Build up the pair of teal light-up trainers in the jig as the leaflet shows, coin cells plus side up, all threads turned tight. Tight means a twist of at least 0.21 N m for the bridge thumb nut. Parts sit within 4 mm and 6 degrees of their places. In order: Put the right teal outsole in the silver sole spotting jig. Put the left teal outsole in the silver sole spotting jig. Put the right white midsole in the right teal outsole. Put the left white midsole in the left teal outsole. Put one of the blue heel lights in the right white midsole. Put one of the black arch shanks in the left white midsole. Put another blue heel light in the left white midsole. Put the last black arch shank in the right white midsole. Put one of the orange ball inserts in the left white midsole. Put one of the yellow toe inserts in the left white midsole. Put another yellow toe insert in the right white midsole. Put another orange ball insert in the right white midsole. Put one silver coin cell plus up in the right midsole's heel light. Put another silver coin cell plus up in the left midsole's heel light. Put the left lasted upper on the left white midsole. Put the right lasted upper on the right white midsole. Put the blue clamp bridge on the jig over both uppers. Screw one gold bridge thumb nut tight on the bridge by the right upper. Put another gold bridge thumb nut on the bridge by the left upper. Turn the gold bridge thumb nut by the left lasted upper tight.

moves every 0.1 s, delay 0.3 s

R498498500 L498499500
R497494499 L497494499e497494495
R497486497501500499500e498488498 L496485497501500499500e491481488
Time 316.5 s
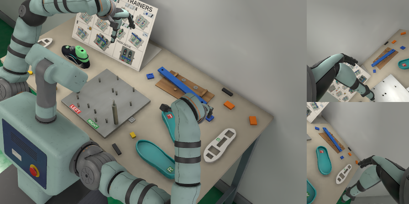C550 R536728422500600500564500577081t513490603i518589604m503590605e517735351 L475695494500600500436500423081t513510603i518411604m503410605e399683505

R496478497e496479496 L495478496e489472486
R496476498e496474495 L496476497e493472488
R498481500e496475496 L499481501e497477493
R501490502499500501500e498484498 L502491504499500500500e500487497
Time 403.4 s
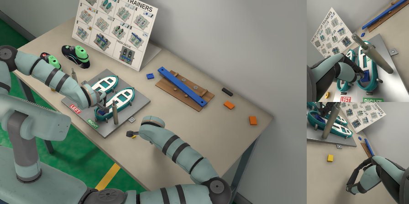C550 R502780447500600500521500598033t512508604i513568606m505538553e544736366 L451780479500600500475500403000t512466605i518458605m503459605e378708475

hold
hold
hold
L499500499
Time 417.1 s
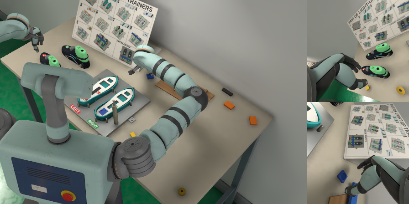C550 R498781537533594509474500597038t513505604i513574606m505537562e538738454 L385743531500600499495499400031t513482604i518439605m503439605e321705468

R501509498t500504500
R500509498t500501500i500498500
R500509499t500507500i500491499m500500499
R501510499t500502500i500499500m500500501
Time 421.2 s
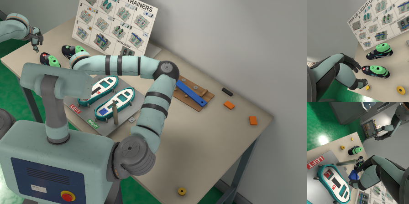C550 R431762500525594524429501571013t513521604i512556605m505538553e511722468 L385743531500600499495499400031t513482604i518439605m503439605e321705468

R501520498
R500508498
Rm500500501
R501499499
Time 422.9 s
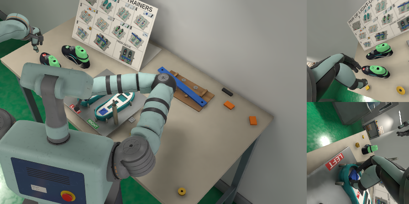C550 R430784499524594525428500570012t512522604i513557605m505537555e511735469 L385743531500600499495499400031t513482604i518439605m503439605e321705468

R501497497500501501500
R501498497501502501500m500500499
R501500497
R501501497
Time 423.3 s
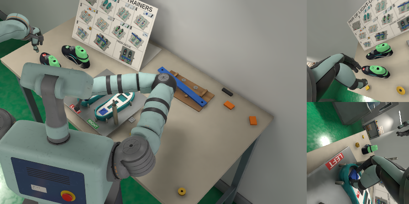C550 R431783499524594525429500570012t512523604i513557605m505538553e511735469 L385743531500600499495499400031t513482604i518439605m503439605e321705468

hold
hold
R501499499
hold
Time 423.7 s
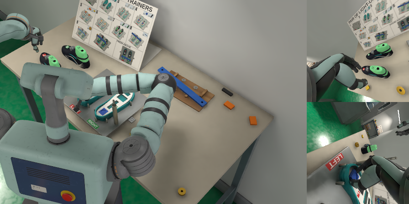C550 R431783499524594525430499571012t511523604i513557606m505538553e511735469 L385743531500600499495499400031t513482604i518439605m503439605e321705468

hold
hold
R501498499
hold
hold
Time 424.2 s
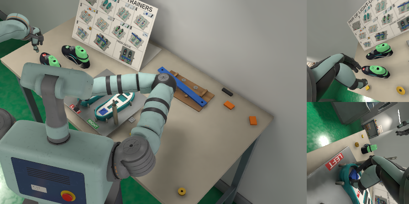C550 R431783499524594525430499571012t512523604i513557606m505538553e511735469 L385743531500600499495499400031t513482604i518439605m503439605e321705468

R500499498
Rt502508498i501488497
R501499498t501504499i500494499
R501500497t501500500i501500500
R501501497t500499500i500501500
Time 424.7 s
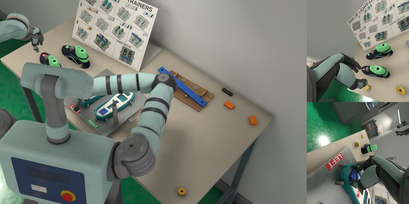C550 R431783499524594525430499571012t513523604i513557606m505538553e511735469 L385743531500600499495499400031t513482604i518439605m503439605e321705468

Rt501497500i501501500
Rt501496500i500501499
Rt501494501i500502500
R501493498t501491501i500504500m500499504
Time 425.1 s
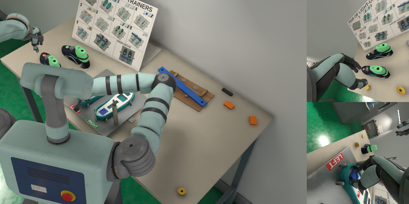C550 R431784499524594525430499571013t512524604i512560606m505538553e511735469 L385743531500600499495499400031t513482604i518439605m503439605e321705468

R502483498t502489501m500498506
R507469499t501489501m500499507
R515458500t500494500i500500499m500500505
R530463501t499500500i500499500m500501504
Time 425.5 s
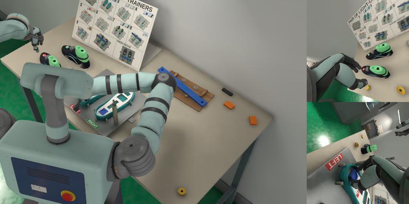C550 R431780499524594525430499571019t513518604i512563606m505537556e511733469 L385743531500600499495499400031t513482604i518439605m503439605e321705468

R547479503t499503500
R557493505t500503500
R561501506
R561504505
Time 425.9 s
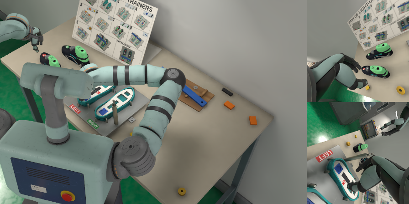C550 R443767499523594525429498571024t513514605i512563605m505537561e524725462 L385743531500600499495499400031t513482604i518439605m503439605e321705468

R560505504
R560505505
R560505505
R560505505
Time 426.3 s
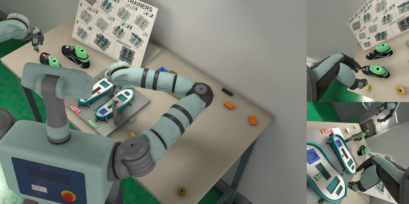C550 R470768502523594525429498571022t513516605i512563606m505537562e545729446 L385743531500600499495499400031t513482604i518439605m503439605e320706468

R560505505
R560505505
R559505505499500499500
R559505505
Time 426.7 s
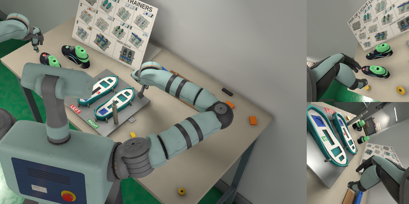C550 R497771504523594525429498571022t513516605i512563606m505537562e557731427 L385743531500600499495499400031t513482604i518439605m503439605e321705468

R559505505
R559505505
R559505505
R559504505
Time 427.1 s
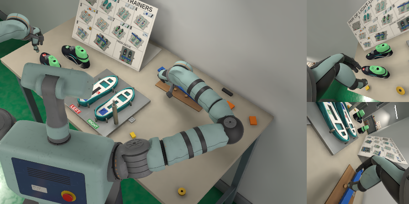C550 R524774507523594524429499571022t513516605i512563606m505537562e561730415 L385743531500600499495499400031t513482604i518439605m503439605e321705468

R559504505
R559505505
R559505505
R556504505
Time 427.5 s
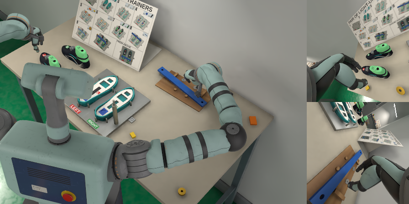C550 R551776510523594524429499571022t513516605i512563606m505537562e562733411 L386743531500600499495499400031t513482604i518439605m503439605e321705468

R551504505500501498500
R540503503
R527502502
R514500501
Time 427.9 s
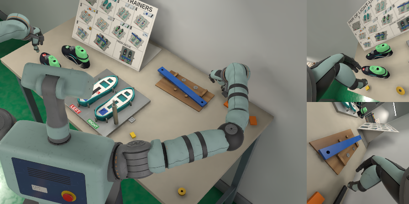C550 R576779512523594524430499571022t513516605i512563606m505537562e561738417 L386743531499600499495499400031t513482604i518439605m503439605e321705468

R504498500500500499500
hold
hold
hold
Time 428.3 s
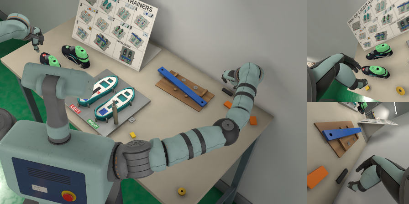C550 R584780513524594524430500571022t513516605i512563606m505537562e560740422 L386743531499600499495499400031t513482604i518439605m503439605e321705468

hold
R498498499
R497498499
hold
hold
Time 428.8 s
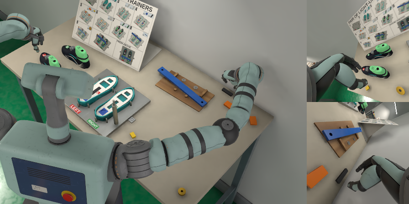C550 R584780513524594524430500571022t513516605i512563606m505537562e560740422 L386743531499600499495499400031t513482604i518439605m503439605e321705468

R499499499
R499501500t500495500i500505500
R499504500t500489500i500511500
R498505499t500485500i500515500
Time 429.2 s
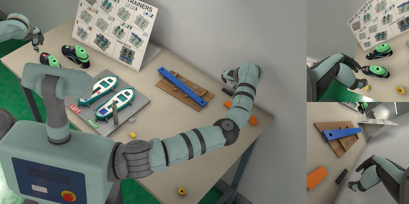C550 R584780513524594524430500571022t513516605i512563606m505537562e560740422 L386743531499600499495499400031t513482604i518439605m503439605e321705468

R498505499
R499505500
R499505500e498501505
R499505499
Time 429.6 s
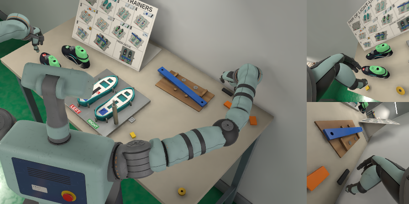C550 R584783513524594524430500571042t513503605i512577606m505537562e560742422 L386743531499600499495499400031t513482604i518439605m503439605e321705468

R499505499
R499505499
R499505499
R499505499
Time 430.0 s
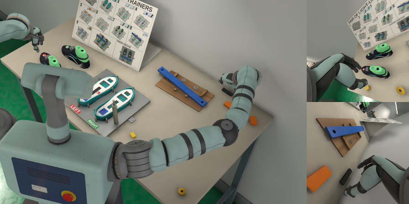C550 R584786513524594524430500571045t513500605i512578606m505537562e559742423 L386743531499600499495499400031t513482604i518439605m503439605e321705468

R499506499
R499509499
R499510499
R499506499
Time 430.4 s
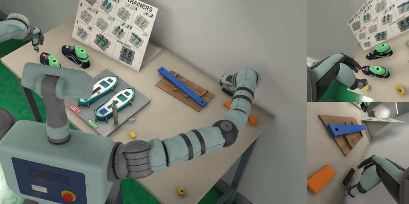C550 R584789513524594524430500571045t513500605i512578606m505537562e559744423 L386743531499600499495499400031t513482604i518439605m503439605e321705468

R499501499
hold
hold
Rt500505500i500497500
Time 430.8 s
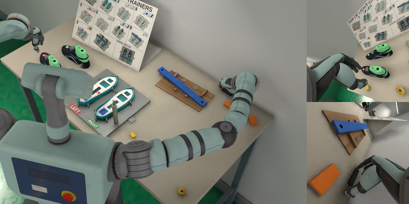C550 R584793513524594524430500571045t513500605i512578606m505537562e559746423 L386743531499600499495499400031t513482604i518439605m503439605e321705468

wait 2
Rt500504500i500497500
Rt500504500
Ri500497500
Rt500503500i500497500
Rt500503500i500497500
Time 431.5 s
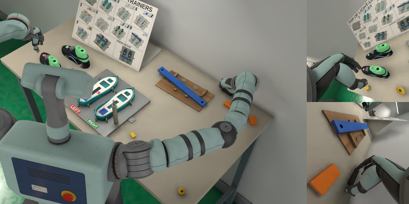C550 R584793513524594524430500571038t513505605i512575606m505537562e559746423 L386743531499600499495499400031t513482604i518439605m503439605e321705468

Rt500503500i500497500
R499497499t500499500i500501500
R498488499t500504500i500497500
R495479498500499500500t501508500i501493500m500500497
R480477494500493500500t501511499i501490499
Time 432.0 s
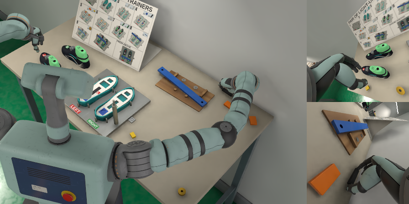C550 R584793513524594524430500571034t513509605i512572606m505537562e559746423 L386743531499600499495499400031t513482604i518439605m503439605e321705468

R463478491500486500500
R452484488500482500500t500511499i500489499m500500497e505491489
R445490487500479501500e503493490
R442493487500478501500m500500497
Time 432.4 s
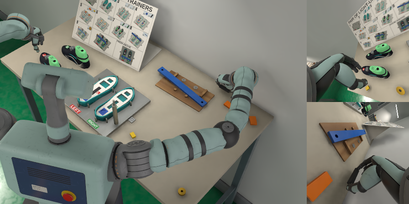C550 R575784512522594527422500563031t513510605i513571605m505537559e561741419 L386743531499600499495499400031t513482604i518439605m503439605e321705468

R442494488499478501500
R442494487499478501500m500500498
R442493487500478501500
R442493487500477501500m500500498
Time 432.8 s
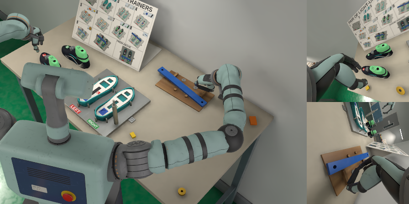C550 R550781507513594532407501536031t513510605i512571605m505537556e562739415 L386743531499600499495499400031t513482604i518439605m503439605e321705468

R442494487499477501500e496502515
R442494488499478501500
R442493488500478501500m500501498
R442492488500478501500
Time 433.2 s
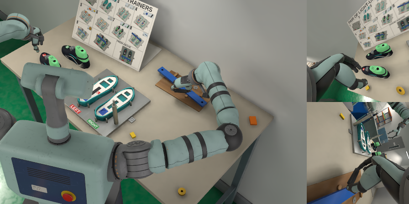C550 R524779502502594535400501503031t513510605i512571605m506537554e561739418 L386743531499600499495499400031t513482604i518439605m503439605e321706468

R442493488499478501500
R443494488499478501500
R443493488500478501500
R443493488500478501500e477502536
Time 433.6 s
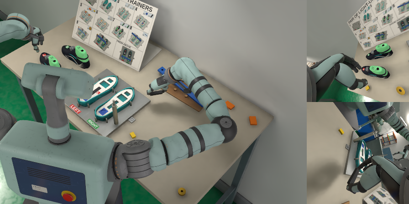C550 R499776497490594533405501470032t513510605i512571605m505538552e557741428 L385743531499600499495499400031t513482604i518439605m503439605e321706468

R444494488500479500500
R449500489500481500500
R458507490500484501500
R475512494500490501500
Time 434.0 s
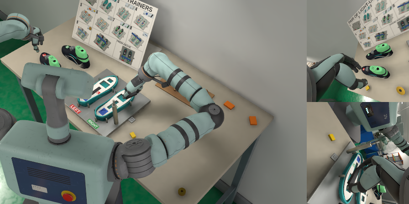C550 R473774492480594527420501440032t513510605i512571605m506538552e547742444 L385743531499600499495499400031t513482604i518439605m503439605e321706468

R491514497
R498509498500499501500
hold
hold
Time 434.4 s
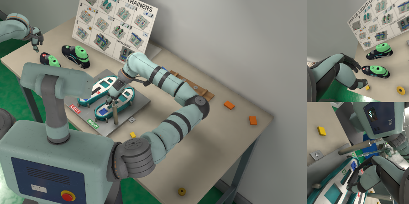C550 R460779490476594523431500428032t513510605i512571605m506538552e540747452 L385743531500600499495499400031t513482604i518439605m503439605e321706468

hold
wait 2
R502499498
R503499498
hold
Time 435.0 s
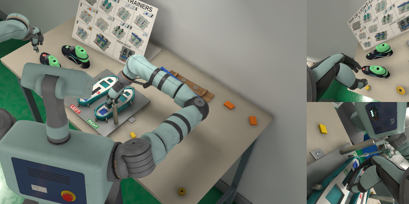C550 R460780490475594523431500428032t513510605i512571605m506538552e539748452 L385743531500600499495499400031t513482604i518439605m503439605e321706468

hold
hold
R500503500
R501507500501501499500t499511499i502488500
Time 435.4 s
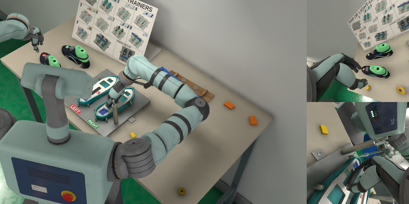C550 R461780489475594523431500428032t513510605i512571605m506538552e540748451 L385743531500600499495499400031t513482604i518439605m503439605e321706468

R501507499
R501506499
hold
R500501499
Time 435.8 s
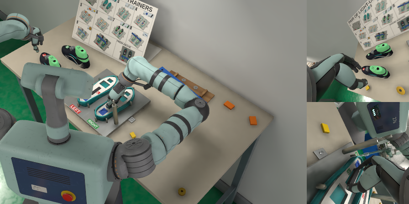C550 R461783490476594524430501428032t512510605i513571606m506538552e540749451 L385743531500600499495499400031t513482604i518439605m503439605e321706468

R500501499500500500500
hold
R500499499t502512499i501489499
hold
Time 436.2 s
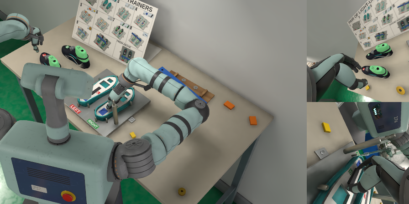C550 R461784490476594524430500428032t511510605i513570606m506538552e540750451 L385743531500600499495499400031t513482604i518439605m503439605e321706468

hold
hold
hold
hold
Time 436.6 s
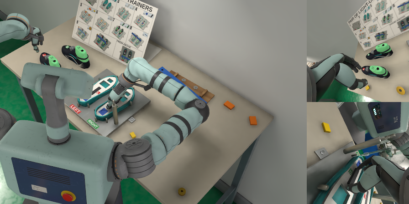C550 R461784490476594524430500428032t512510605i513570605m506538552e540750451 L385743531500600499495499400031t513482604i518439605m503439605e321706468

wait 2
Rt501511499i501490499
Rt500505500i500495500
R500500499t500499500i500500501
Ri500501500
Rt500498500i500502500
Rt500498500i500502500
R500499500t500497500i500504500
R500492499t501495500i501506500m500499504
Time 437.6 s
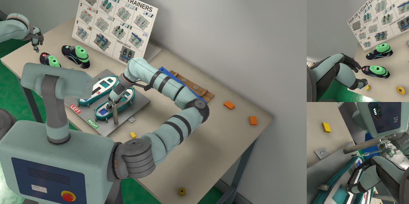C550 R461784490476594524430500428034t512508605i512572606m506538552e540750451 L385743531500600499495499400031t513482604i518439605m503439605e321706468

R500483499m500498506
R500475499i500501500m500499507
R500470499t500499500i500499500m500500506
R500475499m500500504
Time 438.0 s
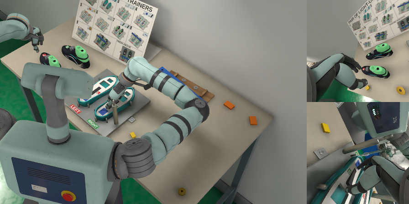C550 R461780490476594524430500428041t513504605i513577606m506537555e540748451 L385743531500600499495499400031t513482604i518439605m503439605e321706468

R500483499m500500503
R501490499
hold
hold
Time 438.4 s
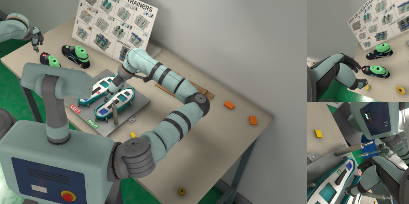C550 R461770490476594524430500428041t513503605i513576606m505536561e540742452 L385743531500600499495499400031t513482604i518439605m503439605e321706468

hold
Rm500500501
Rt500497500i501504500m499501510
Rt500492500i503509500m498508527
Rt500489499i504511499m498532539
Rt500490498i504509498m499550532
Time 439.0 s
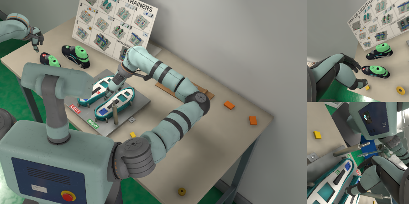C550 R461770490476594524430500428042t513502605i513577606m505536565e540741452 L385743531500600499495499400031t513482604i518439605m503439605e321706468

Rm500545517
Rm501523502
Rm500510499
Rt500499500
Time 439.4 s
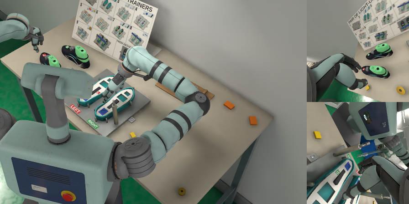C550 R461770490476594524430500428080t513491603i517587605m503579606e540741452 L385743531500600499495499400031t513482604i518439605m503439605e321706468

hold
hold
hold
R500500499498505498500t500509501i500498500m500496500
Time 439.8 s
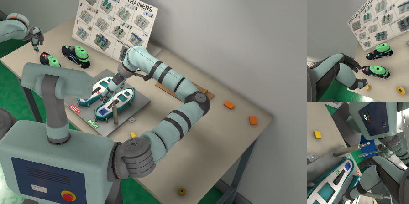C550 R461770490476594524430500428081t513489603i517586605m503589605e540741452 L385743531500600499495499400031t513482604i518439605m503439605e321706468

R499502499495511495500t500510501i500497500m500494500
R499504499491517493500t500509501i500497500
R498506499488522492500t500507500i500500499m500494500
R499507500487523492500t500507500i501502498m500494500
R499506500487522494500t500506500m500494500
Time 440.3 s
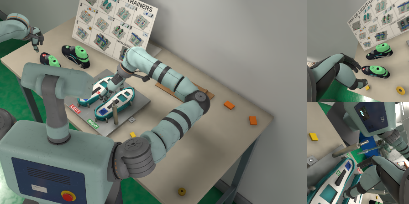C550 R461771490486597519420500440072t513498604i517580607m503584605e539739452 L385743531500600499495499400031t513482604i518439605m503439605e321706468

R499504500490517496500t500507500i501507498m500495500
R500502500494511497500t500506500i500507499m500495500
R501500499497505499500t500506500m500495500
Rt500505500m500495500
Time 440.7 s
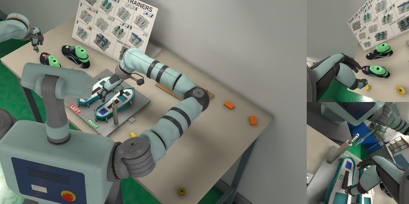C550 R461774490499600503405500468062t513505604i518583605m503577605e539736453 L385743531500600499495499400031t513482604i518439605m503439605e321706468

Rt500505500m500495500
R500499499m500495500
Rt500503500m500495500
Rt500503500m500495500
